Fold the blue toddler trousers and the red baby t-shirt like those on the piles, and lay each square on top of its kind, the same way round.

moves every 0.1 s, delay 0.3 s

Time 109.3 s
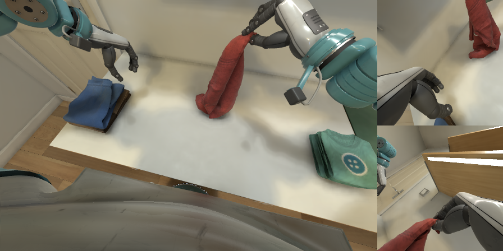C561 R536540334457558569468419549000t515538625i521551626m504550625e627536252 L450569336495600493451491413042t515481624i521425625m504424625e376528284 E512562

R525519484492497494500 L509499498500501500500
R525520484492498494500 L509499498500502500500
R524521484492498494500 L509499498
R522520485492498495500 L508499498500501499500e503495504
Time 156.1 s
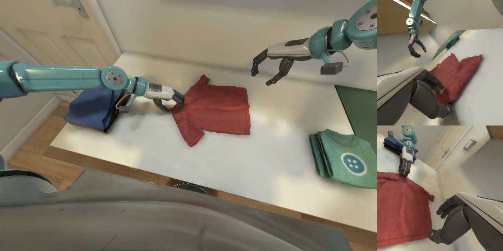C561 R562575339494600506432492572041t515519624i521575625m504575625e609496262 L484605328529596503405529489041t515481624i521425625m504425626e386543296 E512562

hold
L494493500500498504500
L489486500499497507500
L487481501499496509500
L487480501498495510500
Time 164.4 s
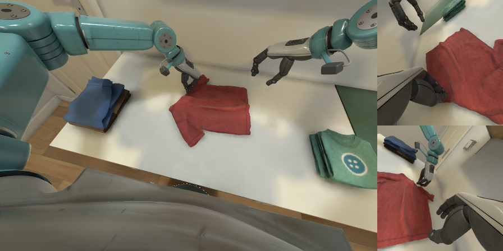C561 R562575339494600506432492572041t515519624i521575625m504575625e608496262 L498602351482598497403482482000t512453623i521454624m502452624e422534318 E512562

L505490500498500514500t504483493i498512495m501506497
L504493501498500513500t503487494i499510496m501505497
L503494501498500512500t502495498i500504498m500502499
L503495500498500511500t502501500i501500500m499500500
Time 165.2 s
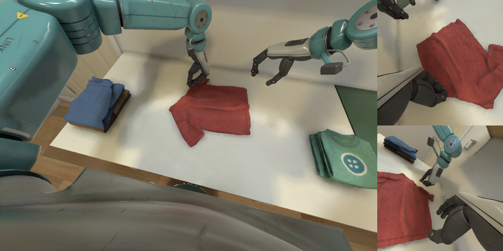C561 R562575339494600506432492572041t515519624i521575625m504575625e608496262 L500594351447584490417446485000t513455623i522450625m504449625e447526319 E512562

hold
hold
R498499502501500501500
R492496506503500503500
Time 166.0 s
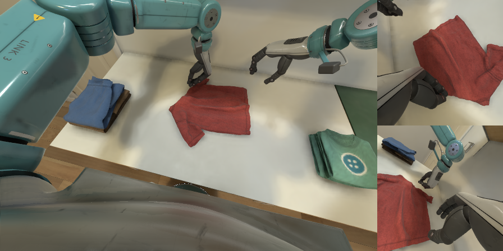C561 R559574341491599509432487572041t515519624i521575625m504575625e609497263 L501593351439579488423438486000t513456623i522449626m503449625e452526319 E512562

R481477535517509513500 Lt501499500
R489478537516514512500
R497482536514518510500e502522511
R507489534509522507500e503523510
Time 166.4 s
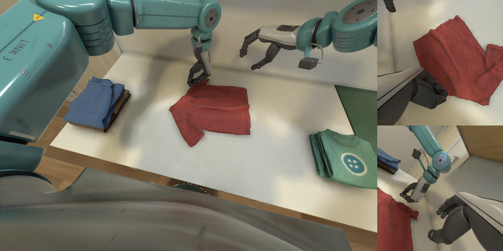C561 R549566353476592530440462570041t515519624i521575625m504575625e609502266 L501593351439579488423438486000t513456623i522449626m504449625e452526319 E512562

R517500528503525503500e503524508 Lt500499499
R523511519496525501500e502524508
R525523508490522498500e503527507 Li500500499
R524530498484519497500e502525506 Li501500500
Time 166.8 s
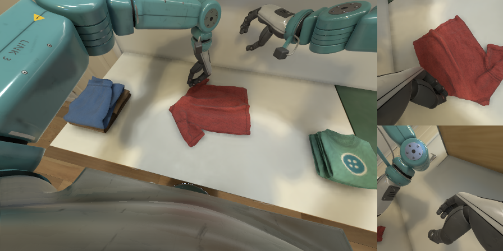C561 R549559369477583551467444576041t515519624i521575625m504575625e610510270 L501593351439579488423438486000t513456623i522450626m504449626e452526319 E512562

R520536488479515496500e501522505 Li500499500
R513535481477510496500e500519504
R507533476477505497500e500517503 Li499501500
R504527475479502498500e500514502 Li500501500
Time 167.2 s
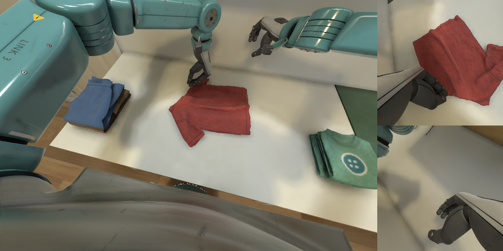C561 R560570371493591540491460591041t515519624i521575625m504575625e610520273 L501593351439579488423438486000t513457623i523449625m504450626e452526319 E512562

R501521477483500498500e500510501
R499514483487499499500e500508501
R499508489492499500500e500505501
hold
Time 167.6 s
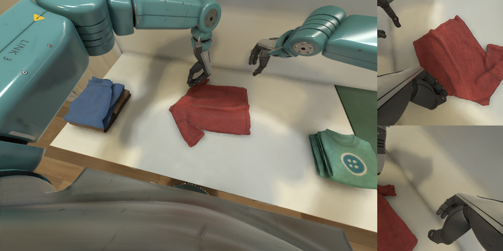C561 R563583360500600510497490599041t515519624i521575625m504575625e611528274 L501593351439579488423438486000t513457623i523449626m504450626e452526319 E512562

R500501499
hold
hold
R499501501t500502500i500499500m500498500 L501499503501498498500
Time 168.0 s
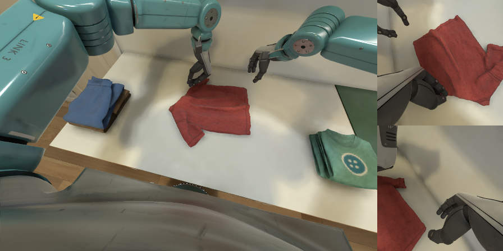C561 R563586355500600500496500600041t515519624i521575625m504575625e611530274 L501593351439579488423438486000t513457623i523449626m504450626e452526319 E512562

R499502501t500503500m500499500 L502498504501497496500t500505501i500496501m499495501
R499503501t501513498i500492499m500496499 L502498506501496495500t500516502i501486502m499485501
R500504501t500502500i500497500m500497500 L503498506501495495500t500524501i500479501m499481501
R499505501t500508499i500495500m500497500 L504498507502494494500t500520500i500481500m500482499
R499505501t499496501i500502501m500500501 L504498508502493493500i498488498m501489499
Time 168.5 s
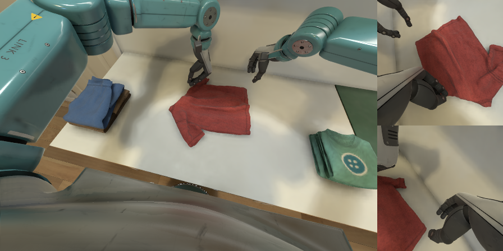C561 R563586355500600500496500600039t515520624i521574625m504574625e610530275 L501592352442580488421441483000t513457623i523448626m504449626e451526319 E512562

R499505502500501500500 L505498510502491492500t501504500
R499506503i500502500 L506497511503490491500i499499499
R499507503 L507497512504490490500
R499507502 L508498513505489489500t501499500e490499501
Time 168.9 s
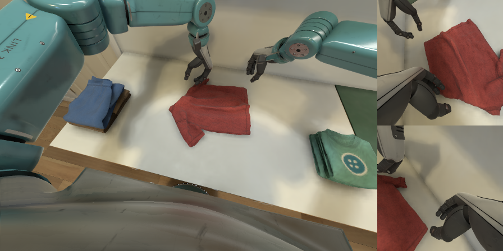C561 R562588356500600500496500600028t515527624i521569625m504571625e610531275 L503592355450585485418448475038t513481624i523427626m503427626e449526319 E512562

R498508502 L508499514505488489500e490498500
R498508502500501500500 L509499514506488490500
R499507502 L509500514506488490500
R500507502 L510501514506488490500
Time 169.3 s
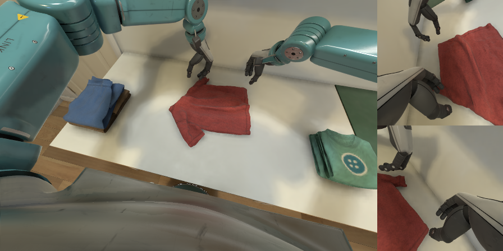C561 R562591357500600500497500600033t515523624i521571625m504572625e609532276 L507591360465592483417462460040t514481624i522426625m504426625e445526320 E512562

R500507502 L510503514506488491500
R499506502 L510505513507489492500
R499505502500501500500 L510506512506490493500
R499505501 L509507511506490494500
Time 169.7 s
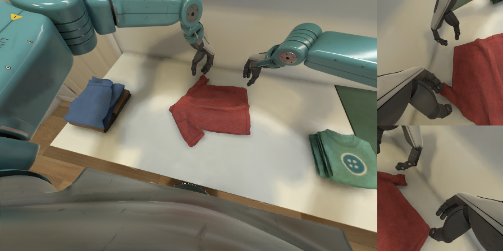C561 R561594358500600500498500600033t515523624i521571625m504572625e608534277 L511591366482597487421478443040t515481624i522426625m504426625e442527320 E512562

R500504501 L508508510506491495500
R500503501 L507507508505493496500
R500503501 L507507507504494496500e506500500
R499503500 L506506507503495497500
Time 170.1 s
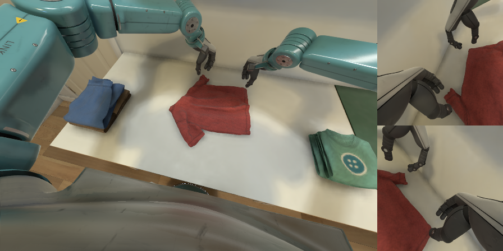C561 R561597359500600500498500600033t515523624i521571625m504572625e607535278 L516594372494600494430491430040t515481624i522426625m504426625e442528320 E512562

R500502500 L505505506503496498500
R500501500500501500500 L504505504503496498500
R500501501 L504504503502497498500
L503503503501498499500
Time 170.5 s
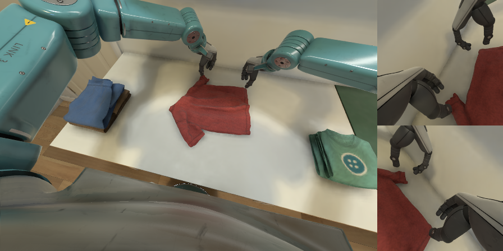C561 R561598359500600500498500600033t515523624i521571625m504572625e607536278 L519597375500600499436499423040t515481624i522426625m504426625e444528320 E512562

R500501500 L502502502501498500500
L500501501501499500500
hold
hold
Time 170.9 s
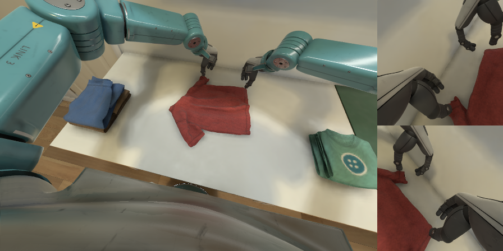C561 R561598359500600500499500600033t515523624i521571625m504572625e606536279 L521598377502600502440503420040t515481624i522426625m504426625e446529320 E512562

R500503500 L499503500
R500506500 L499506499499500500500
R500509499500501500500 L498509498
R500510499 L498510498499500501500
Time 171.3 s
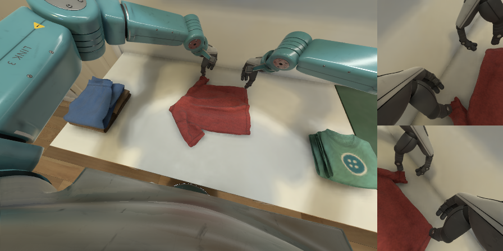C561 R561599359500600500499500600033t515523624i521571625m504572625e607536278 L521599377502600503441504420040t515481624i522426625m504426625e446529320 E512562

R500512499500501500500 L497512498
R500513499500501500500 L497512498499500501500
R500512499500501500500 L497511498
R500510499500501500500 L498510499
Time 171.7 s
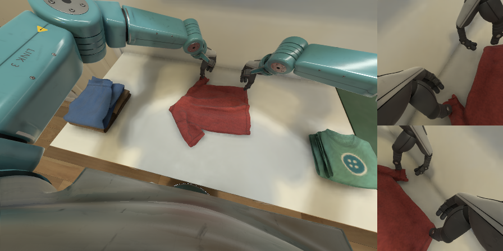C561 R561602359500600500500500600033t515523624i521571625m504572625e606538279 L520602377501600502441502420040t515481624i522426625m504426625e446531320 E512562

R500509500500501500500 L498509499499500501500
R500508500500501500500 L499508499
hold
hold
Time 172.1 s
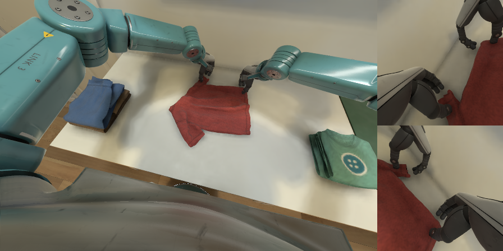C561 R561607358500600500502500600033t515523624i521571625m504572625e606541279 L519607376501600501441501420040t515481624i522426625m504426625e446534320 E512562

hold
Rt500499500
Lt500500501
Rt501499500
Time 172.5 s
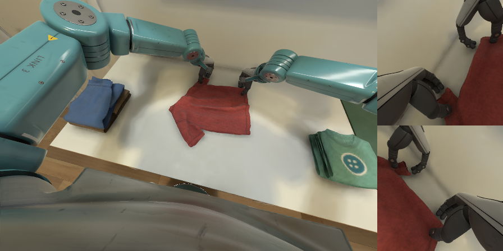C561 R561609358500600500503500600033t515523624i521571625m504572625e605542279 L518609376500600500441500420039t515480624i522426625m504426625e446535320 E512562

Rt500505500i500496500m500495500 L499501499t500496500i500505500m500505500
R500501499 Lt500495500
R500501498i500496500m500495500 L499501499t501495500i500505500m500505500
R500501498t500504500i500496500m500495500 Lt501495500i500505500m500506500
R500501498t500504500i500496500m500495500e501497500 L499501500t500495500i500505500m500505500
R500501498t500504500i500496500m500495500 L499502499t500495500i500505500m500506500e500497500
R500501498t500504500i500496500m500495500 Lt500494500i500505500m500506500
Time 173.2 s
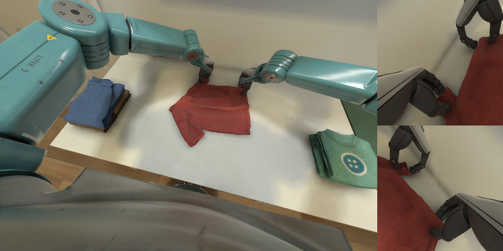C561 R561609358500600500502500600025t515527624i521567625m504567625e606542279 L518609375500600500441500420031t515477625i522431625m504430626e446535320 E512562

R500501498t500504500i500496500m500495500 L499502500t500494500i500505500m500506500
R500501498t500505500i500496500m500494500 L499502500t500494500i500505500m500506500
R500502498t501505500i500496500m500494500 L499502499t500493500i500505500m500506500
Rt501505500i500495500m500494500 L499502499t500493500i500506500m500506500
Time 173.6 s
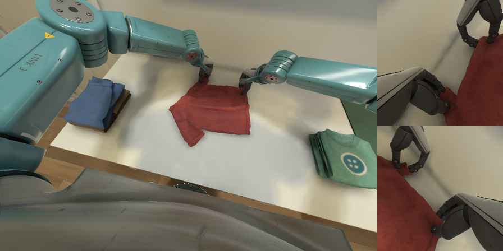C561 R561609357500600500503500600015t515531624i521562625m504561626e606541279 L518609375500600500441500420020t515473625i522437625m504438626e446534320 E512562

R501502498t501505500i500495500m500494500 Lt501492499i500506500m500506499
Rt500506500i500495500m500494500 L499503500t501492499i499506500m500506499
Rt500506500i500495500m500494499 L499503499t501492499i499507499m500506499
Rt500504500i500495500 Lt500497499i500507498m500505500
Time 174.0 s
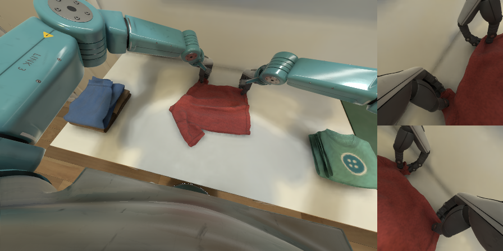C561 R561609356500600500502500600005t515535625i521557625m504554626e607541278 L517608374500600500441500420008t514467625i522443626m504445626e445533320 E512562

Rt500502499i500494499 L499503500t501490497i500508497m500504498
Rt500510497m500495498 L499503499t503476491i498515494m501508496
Rt502523491i499487494m501491495 L499503499t504465484i497522489m501511493
Rt503535484i498480490m502487493 Lt505463482i497524488m501512493
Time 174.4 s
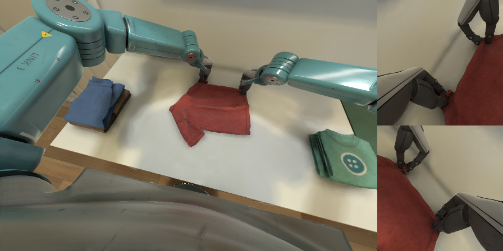C561 R561609356500600500503500600000t515538626i521553626m504550627e607541278 L517608374500600500441500420000t514464626i521447626m504449626e445533320 E512562

Rt504538481i497478488m502486492 Li498525488
hold
Rm503488493
hold
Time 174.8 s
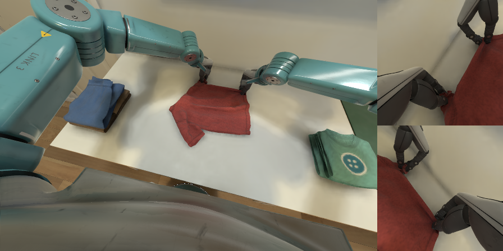C561 R561609356500600500503500600000t516539625i522551626m503548626e607541278 L517609374500600500441500420000t514462625i521448626m503451625e444533320 E512562

R500501500 L500502500t504463481
R500498500501500500500 L500498499501500499500
R500495499502500500500 L499494498502500498500
R500492498503500500500 L499489498503500498500
R500489498504500500500 L499485498504500497500
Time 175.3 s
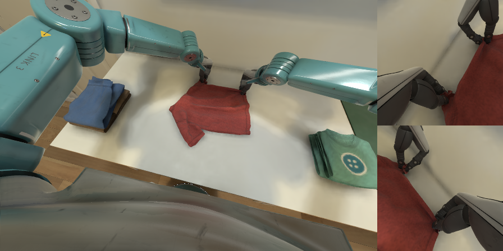C561 R561609356500600500503500600000t516540625i521551626m504548626e607541278 L517608374500600500441500420000t516463625i522449626m508451626e444533320 E512562

R500487497504500500500 L500483497504500497500
R499486496504500500500 L499481495504500496500
R499484495505500500500 L499477494505500496500e486486498
R500484493506500499500 L498476492506500496500e485486498
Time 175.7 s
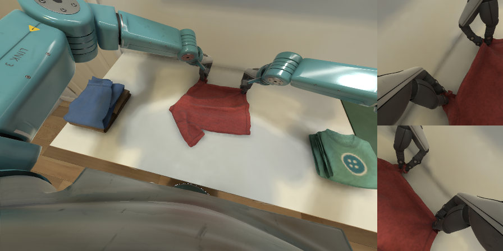C561 R561606355500600504503496600000t516540625i521551626m504548626e609541276 L517604373503600505441505420000t516463625i522449626m508451626e441530320 E512562

R499483492506500499500 L498475490506500496500
R499484491505500500500 L498477488505500495500
R499484491505500500500 L498477487505500496500
R499487490505500500500e507494492 L498479486505500496500
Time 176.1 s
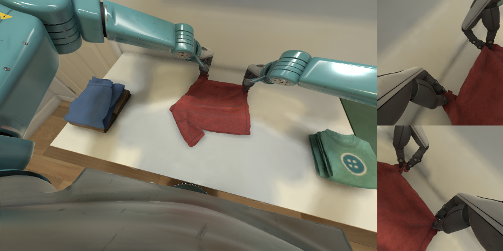C561 R561599353500599511502489599000t516540625i521551626m504548626e612539273 L516595371508599512441515420000t516463625i522449626m508451626e435525319 E512562

R499489491504500500500 L498482486504500497500
R499491492503500500500 L498486488503500498500
R499493493502500500500 L499489489502500498500
R500495495502500500500 L499491491502500498500
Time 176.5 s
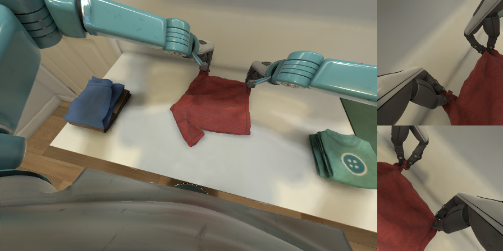C561 R560593349500598519502481598000t516540625i521551626m504548626e615537270 L516585366515597520443525422000t516462625i522449626m508451626e427522318 E512562

R500496496 L499493493
R499497497501500500500 L499495495501500500500
hold
R500500499
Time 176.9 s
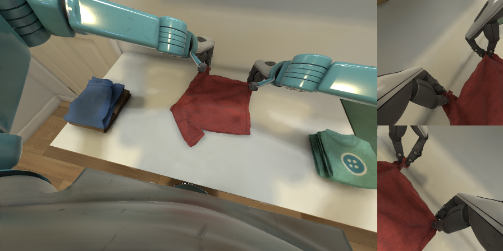C561 R560589347501597523502477597000t516540625i521551626m504548626e617536268 L515580361518595524444530423000t516462625i522449626m508451626e423521317 E512562

hold
hold
hold
hold
R500499499 L499498498501500499500
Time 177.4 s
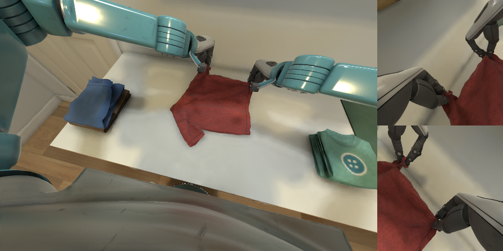C561 R560589346501597524502476597000t516540625i521551626m504548626e618536267 L515579360518595525444531423000t516462625i522449626m508451626e423521317 E512562

R499497497501500500500 L498494495e496495498
R499494495 L497491492501500499500e493492497
R499492493502500500500 L496488489502500499500
R498491490502500500500 L494486486502500499500
R497489488502500500500 L493482484502500498500
R497487486502501500500 L492481481502500498500
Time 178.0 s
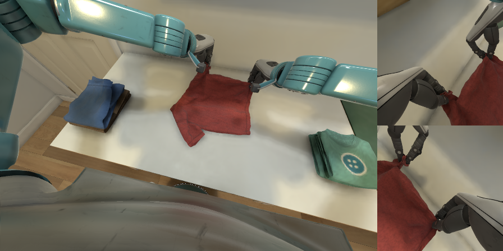C561 R559588345501597525502475597000t516540625i521551626m504548626e618536266 L515577359519595526444532424000t516462625i522449626m508451626e421519316 E512562

R497486485503501500500 L492481479503500498500
R496486485503500500500 L492483479503500498500
R496487485503500500500 L492484480503500498500e488490493
R497489487503500500500 L493487483
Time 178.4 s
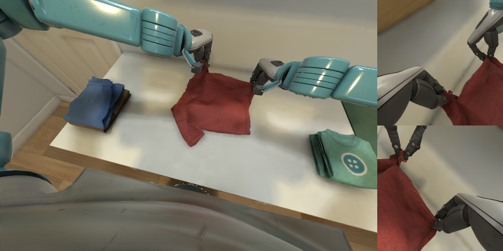C561 R559583340501596528503472596000t516540625i521551626m504548626e620535264 L512569351521593529445536425000t516462625i522449626m508451626e416517314 E512562

R497491489 L494490486501500499500
R498494492501500500500 L496493490501501499500
R498495495501500499500 L497495493
R499497497 L499497495
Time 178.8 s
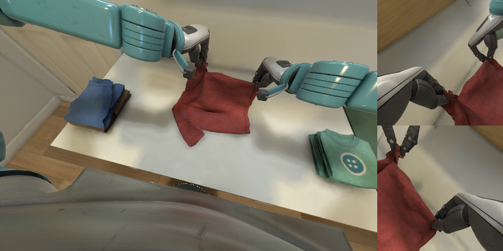C561 R557577334501595533503467595000t516540625i521551626m504548626e622534261 L509563343524591533446541426000t516462625i522449626m508451626e412514312 E512562

hold
hold
hold
hold
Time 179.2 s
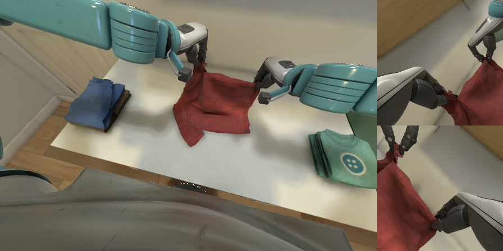C561 R556575331501594534502466594000t516540625i521551626m504548626e622533261 L507560340525591534446542427000t516462625i522449626m508451626e410513310 E512562

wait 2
R496500501 L495500501500499500500
R492500501 L490500502
R489500502e495497510 L488500503
R489500502 L488500503500499500500
R489500503 L488500504
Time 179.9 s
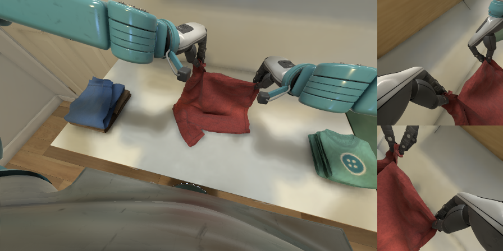C561 R555575332501594534502466594000t516540625i521551626m504548626e622533261 L506560340525591534446542427000t516462625i522449626m508451626e409513310 E512562

R489500503 L488499504
R488500503 L487500505499499500500
R488500503 L486500505e490499492
R488500504 L486500506499499501500
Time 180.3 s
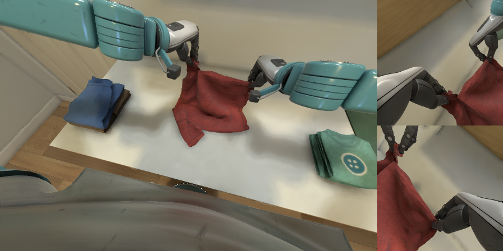C561 R551575332501594534503466594000t516540625i521551626m504548626e619532266 L501560341524591534447542426000t516462625i522449626m508451626e404514308 E512562

R488500504 L487499506
R489500504499500501500 L489500507499498501500
R491500504 L490500508
R495500503 L494500508499498501500
